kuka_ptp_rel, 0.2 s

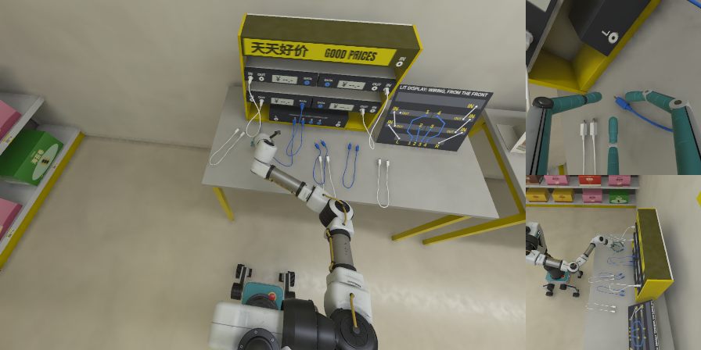R joints 72 9 -78 78 21 -64 -119, 846 116 50, 76 18 -63, -61 -17 -78, 43, tips 0 -28 199, 24 14 199, -24 14 199. Torso joints 256. Base. Camera 149 6 960, 45 6 -89, 14 -99 0

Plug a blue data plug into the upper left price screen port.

PTP_REL {A1 -0.47, A2 0.01, A3 -0.26, A4 -0.40, A5 -0.50, A6 0.63, A7 0.26}
GRIP(42.4)
